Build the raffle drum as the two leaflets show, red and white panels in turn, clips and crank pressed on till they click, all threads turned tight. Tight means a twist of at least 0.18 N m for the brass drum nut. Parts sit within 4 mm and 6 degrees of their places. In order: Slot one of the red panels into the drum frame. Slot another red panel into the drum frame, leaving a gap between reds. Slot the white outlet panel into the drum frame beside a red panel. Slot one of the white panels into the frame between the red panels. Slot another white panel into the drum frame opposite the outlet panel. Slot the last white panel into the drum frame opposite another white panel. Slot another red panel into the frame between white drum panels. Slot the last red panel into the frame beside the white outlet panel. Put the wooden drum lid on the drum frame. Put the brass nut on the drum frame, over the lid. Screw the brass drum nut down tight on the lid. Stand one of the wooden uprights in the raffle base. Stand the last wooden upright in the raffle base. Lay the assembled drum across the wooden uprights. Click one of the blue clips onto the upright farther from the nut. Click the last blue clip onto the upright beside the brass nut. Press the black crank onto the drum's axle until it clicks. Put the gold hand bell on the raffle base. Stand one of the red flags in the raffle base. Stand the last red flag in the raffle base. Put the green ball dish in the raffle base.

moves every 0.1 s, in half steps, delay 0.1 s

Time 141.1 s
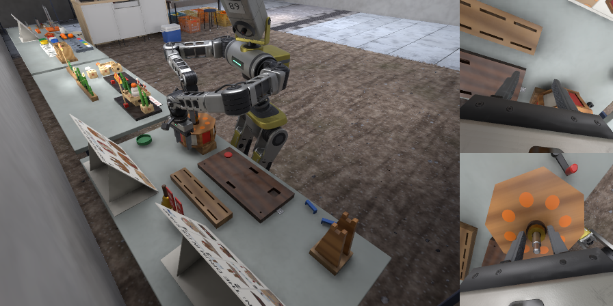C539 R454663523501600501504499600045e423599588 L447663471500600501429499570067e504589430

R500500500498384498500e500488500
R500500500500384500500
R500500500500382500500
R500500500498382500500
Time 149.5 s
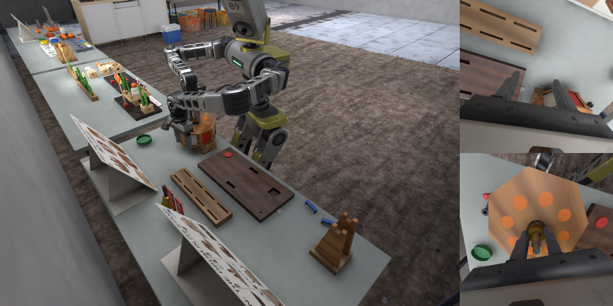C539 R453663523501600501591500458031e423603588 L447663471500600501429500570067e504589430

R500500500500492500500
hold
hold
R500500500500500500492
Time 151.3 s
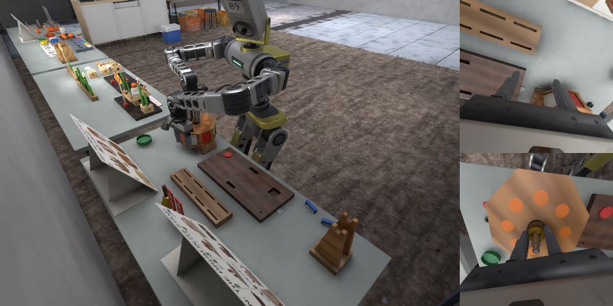C539 R453663523500600501586500449031e423604588 L447663471500600501429499570067e504589430

hold
hold
hold
hold
R500500500500504500519 L519490480
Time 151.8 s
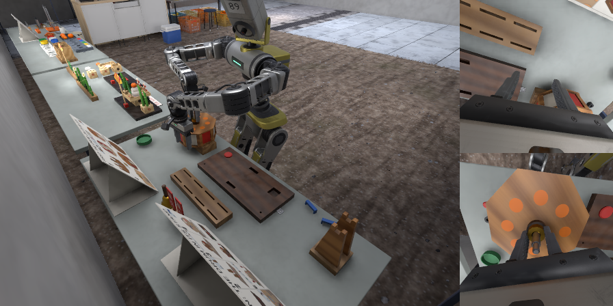C539 R453663523500600501586500449031e423604588 L447663471500600501429499570067e504589430

R500496500 L540478461
R500482500 L550470449
R500462500 L550470449
R498440502 L540478459
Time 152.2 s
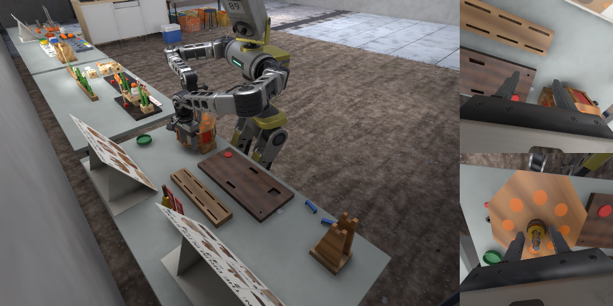C539 R453661523500600501585500447050e423603588 L456658462499600501429499570067e513588425

R495426507 L526486473
R485430517 L512494488
R475444529e501464538
R466476538
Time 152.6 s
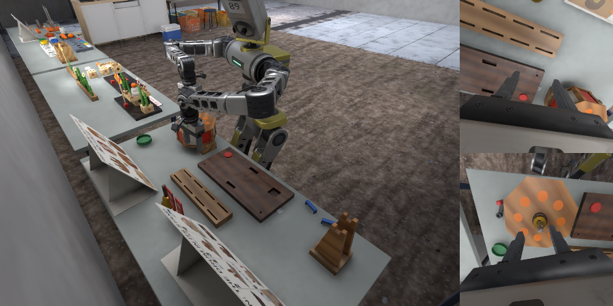C539 R451646526500600500585500447050e423596591 L461656458499600501429499570067e522587422

R465506543 L500500500
R473524533
R483522519
R492514510
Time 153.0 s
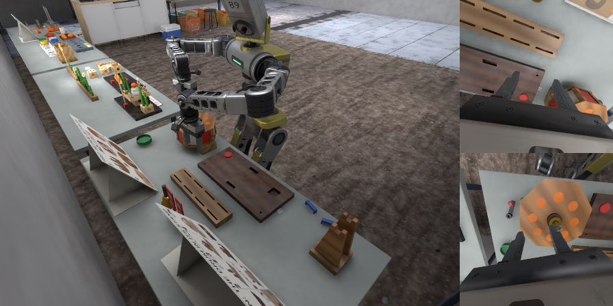C539 R445647533501600500585500447050e423595601 L461656458500600501429499570067e522586422

hold
hold
hold
B497500497
B489500488
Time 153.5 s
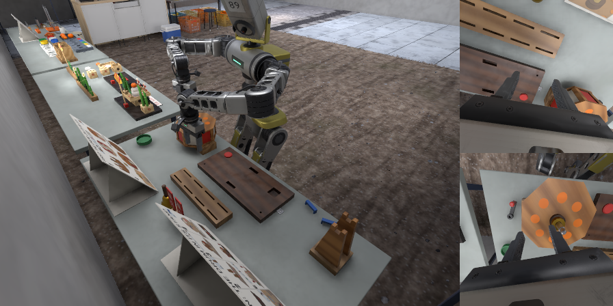C539 R444649534500600501585500447050e424596603 L461656458500600501429499570067e522586422

B478500474
B466501461
R503498504 L501498504 B455502450
B446503440
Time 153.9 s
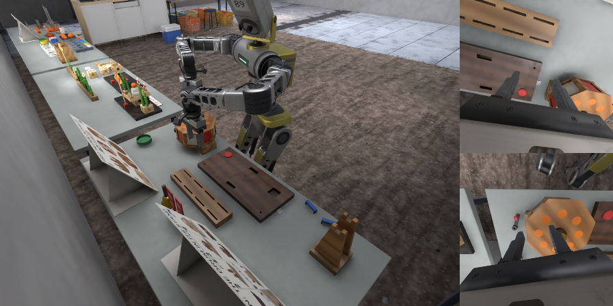C539 R453649546501600501580500440050e435596614 L463656469500600501435500576067e521586426

B440504432
B436504428
R500500500500502500500 L500500500 B434504426
B435505426
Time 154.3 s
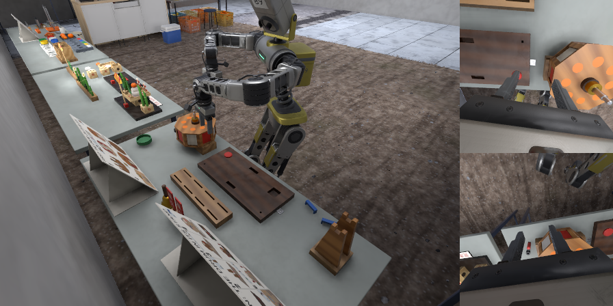C539 R479648572500600500566500425050e474596640 L473656494500600501452500588067e521586440

B438505429
B443504435
B450503443
B459502453
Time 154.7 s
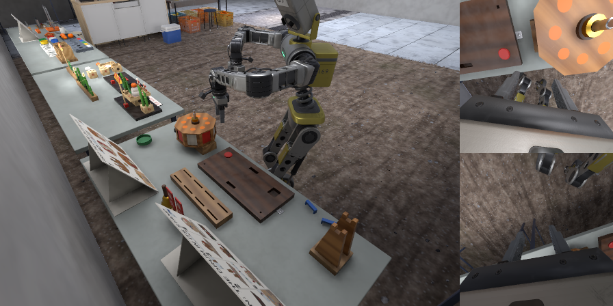C539 R510648591500600500548500412050e521596660 L488656516500600500471500596067e524586454

B469501465
L498502498 B481500478
R498502498 B492500492
R497502496500498500500 L497502496 B491500509
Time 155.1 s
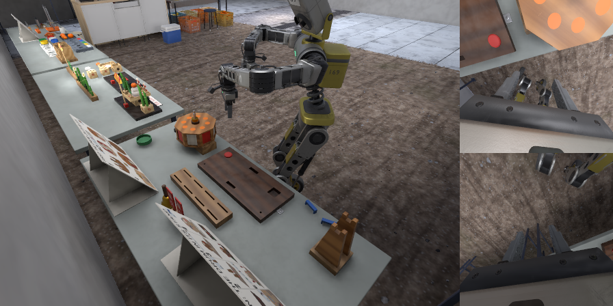C539 R526648597500600500540500408050e547596666 L496656525500600500480500598067e526586461

B478499527
R504498497 B461498543
L508496497 B449498555
R502498500 B444497561
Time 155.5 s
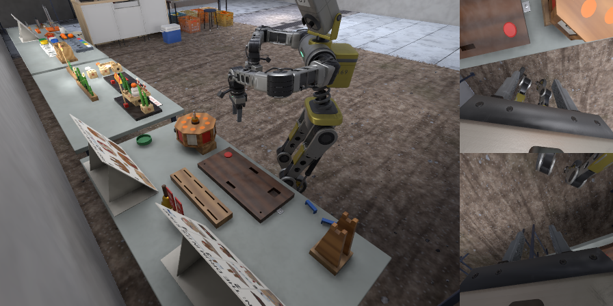C539 R533649588501600500549500413050e548596660 L511656513500600500471500596067e542586454

B446497560
B454498552
B466499538
B482499520
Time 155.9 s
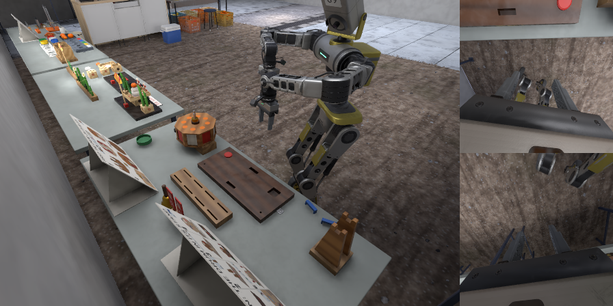C539 R552648574500600500563500422050e554596647 L542656496500600501456499590067e584586443

L496500503 B500499511
R496502503 B515500518
B528501536
R499500496 B537502552
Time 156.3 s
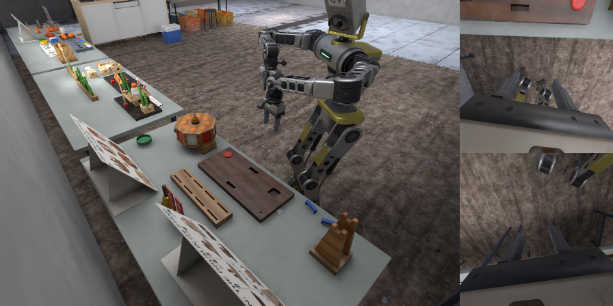C539 R549648569500600500567500426050e551596642 L545655491500600500451500587067e594586440

L499502496 B543503561
B544503564
R500500498 B541502560
B533501549
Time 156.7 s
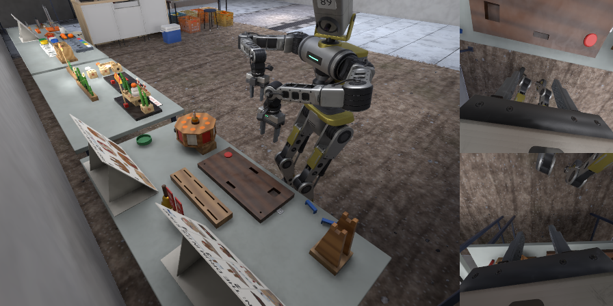C539 R531649548500600500579500439050e521596622 L540656470500600501436499577067e597586430

B522501533
B510501515
R503498504 L501498504
hold
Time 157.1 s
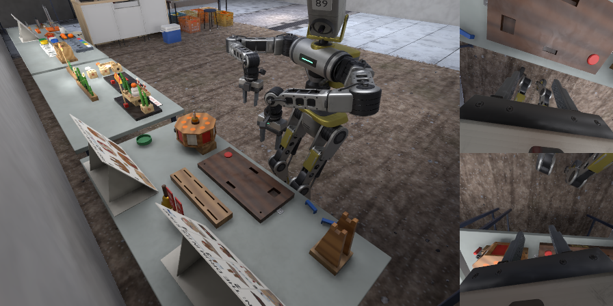C539 R524649537500600501584500446050e504596606 L540656460500600501429499571067e601586424

hold
hold
hold
L500500500
hold
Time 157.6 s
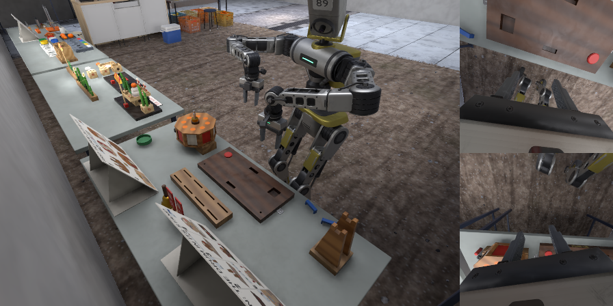C539 R525648537500600500584500446050e505596607 L540656461500600501430499571067e601586424

hold
L515492469500486500494
L532486436500470500489
L544480411500460500500
L550478400500456500495
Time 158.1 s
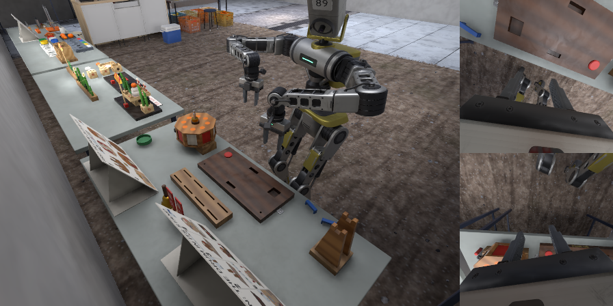C539 R524648537500600500584500446050e505596607 L543654454500600500422500563056e607586422

L551476394500452500500
L553478394500452498495e578502495
L553478394500454498500e571500500
L551480394500454500496
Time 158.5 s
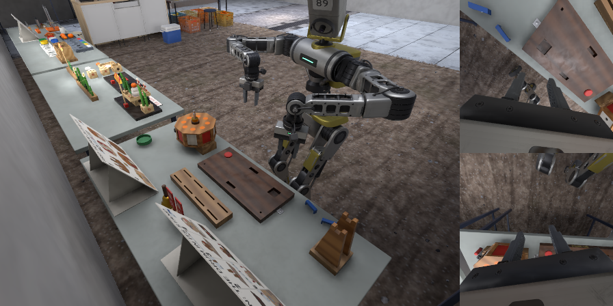C539 R525648537500600500584500446050e505596607 L554649432500600501406499533046e625588420

L550480392498454500500
L552480392498454498497
L553482394500454498500
L551482394500454500500
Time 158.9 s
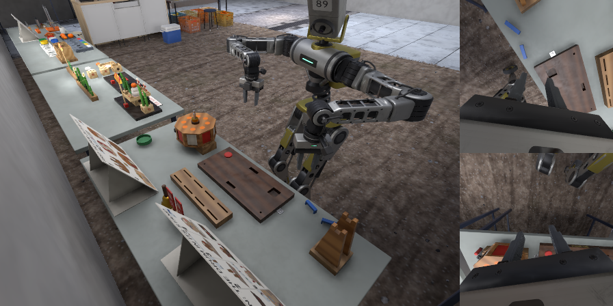C539 R525648537500600500584500446050e505596607 L566645409500600500400500499039e637590421

L552484392498452498500
L552488392498452498500
L551494394500454500500e492492499
L549500396500456500500e481488497
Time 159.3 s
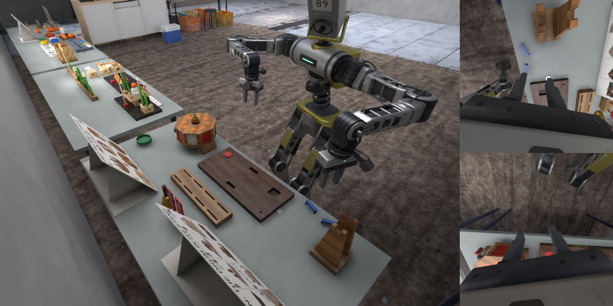C539 R525648537500600500584500446050e505596607 L578641386500600501407500464039e640591421

L542510412498460498500
L531524434498468498500
L518528460498482500500
L507522483498492500500
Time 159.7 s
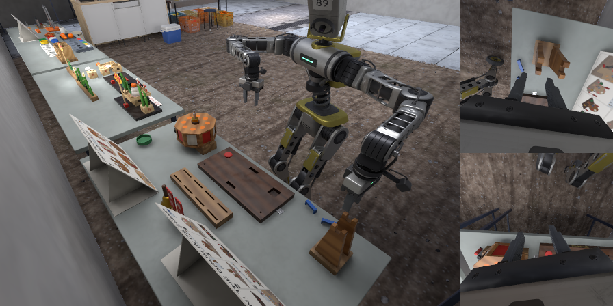C539 R525648537500600500584500446050e505596607 L587644368500600501421500438039e636590420

L501512494
hold
hold
hold
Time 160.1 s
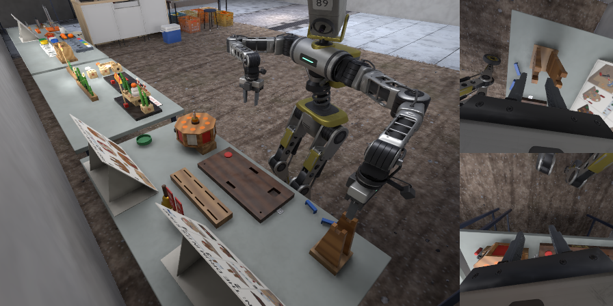C539 R525648537500600500584500446050e505596607 L588647365500600500424500435039e635590420

hold
L498518502
L498536502
L500548502
L500550500
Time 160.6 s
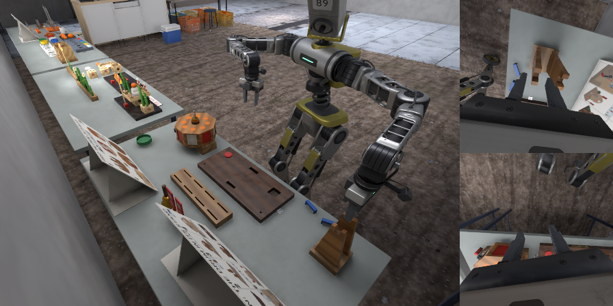C539 R525648537500600500584500446050e505596607 L588650365500600500424500436039e635591420

L500546502
L500536502
L500522500
L500512500
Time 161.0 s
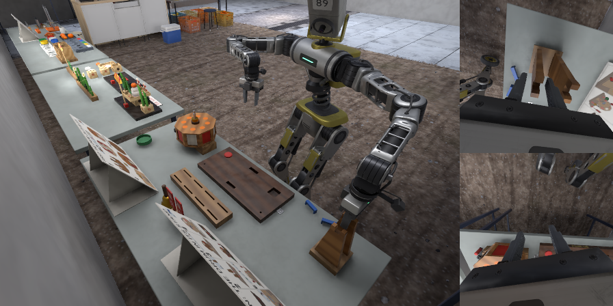C539 R525648537500600500584500446050e505596607 L588660366500600500424500436039e634593420

hold
hold
L500500500500500500462
hold
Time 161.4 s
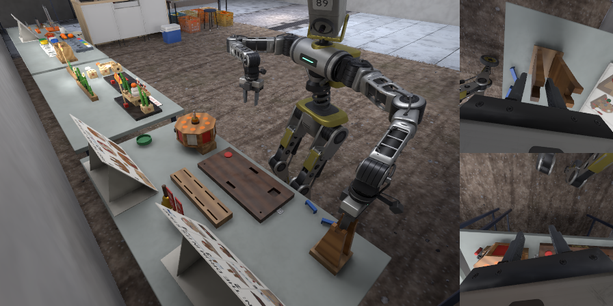C539 R525648537500600500584500446050e505596607 L588662366500600500424500436039e634594420

hold
hold
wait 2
L498476500
L496448501
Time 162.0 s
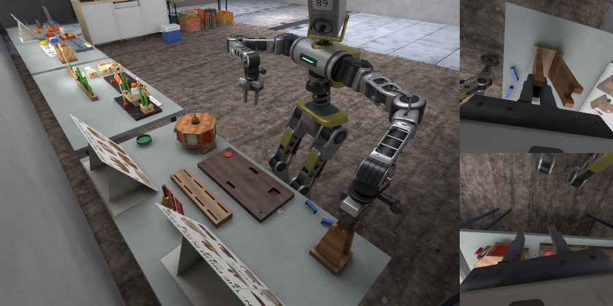C539 R525648537500600500584500446050e505596607 L588662366500600500424500436014e634594420

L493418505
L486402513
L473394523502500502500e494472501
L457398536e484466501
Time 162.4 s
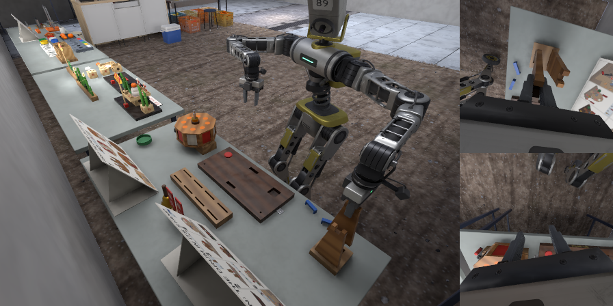C539 R525648537500600500584500446050e505596607 L586646367500600500424500436014e635591420

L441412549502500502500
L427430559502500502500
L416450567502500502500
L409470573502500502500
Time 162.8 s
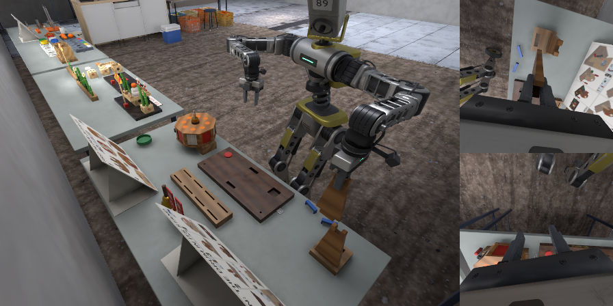C539 R525648537500600500584500446050e505596607 L574627377498600502424500435014e631584420

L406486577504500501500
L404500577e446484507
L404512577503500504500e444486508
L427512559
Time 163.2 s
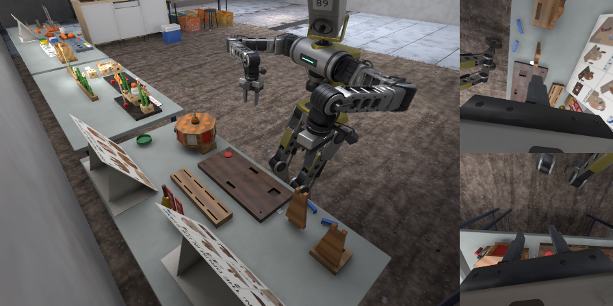C539 R525648537500600500584500446050e505596607 L554623392498600503424500435000e620581421

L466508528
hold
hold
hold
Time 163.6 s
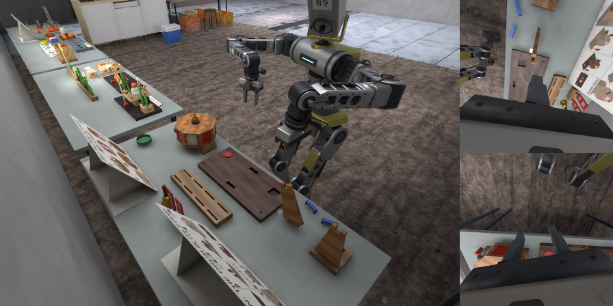C539 R525648537500600500584500446050e505596607 L544625400496600504424500435000e614580422

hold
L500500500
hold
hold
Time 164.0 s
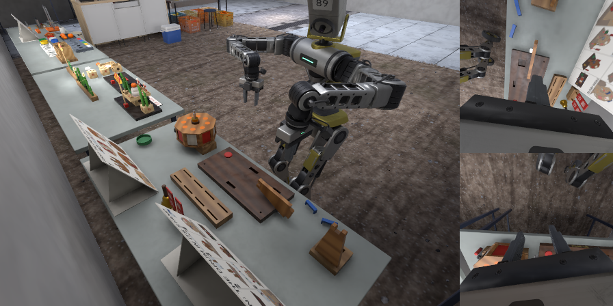C539 R525648537500600500584500446050e505596607 L544625400496600504424500435000e614580422

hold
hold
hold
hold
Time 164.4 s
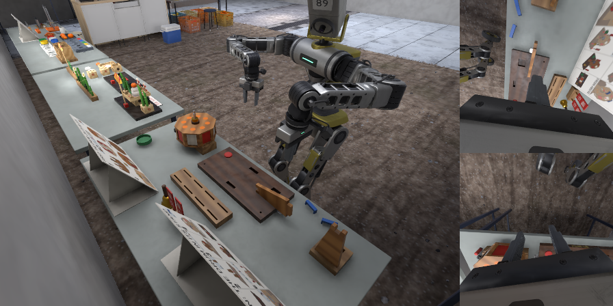C539 R525648537500600500584500446050e505596607 L544625400496600504424500435000e614580422

L489526518490500492510
L474552539481500483519
L464574553474500478500
L461582557470500477508
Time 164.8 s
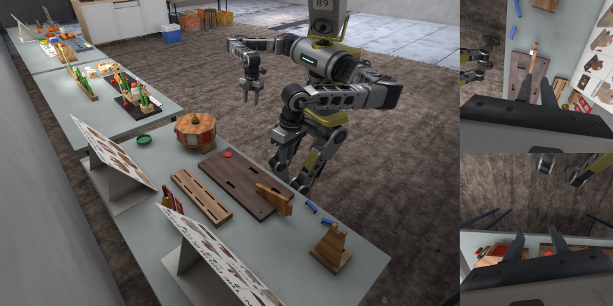C539 R525648537500600500584500446050e505596607 L542630404502600497424500435019e610581422

L462588559469500475500e413514527
L462590559469500475503e401514539
L465594555469500475500e401530548
L470594550472500476500e402544555
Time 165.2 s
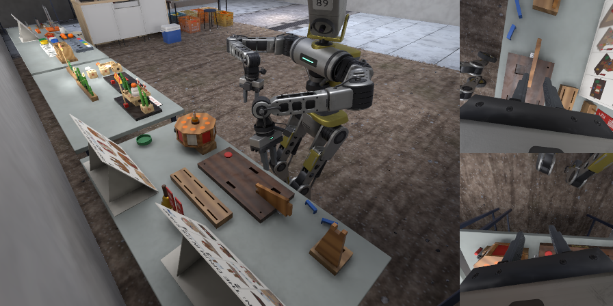C539 R525648537500600500584500446050e505596607 L533649416521595475424500435030e593584428

L480590536474500480500
L487580520479500483500
L497558507488500490500
L502534500495500497500
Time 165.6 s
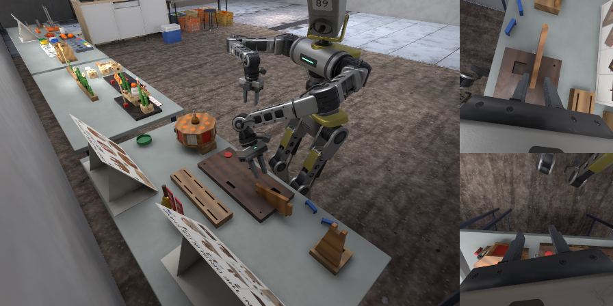C539 R525648537500600500584500446050e505596607 L529668424536583458424500435030e575594439

L502514498498500500500
hold
hold
hold
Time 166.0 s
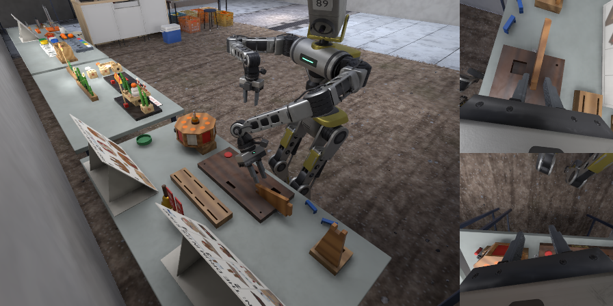C539 R525648537500600500584500446050e505596607 L529673424537582456424500435030e573597441

hold
L504514497
L505530495502502502500
L508542490
L508546488500502500500
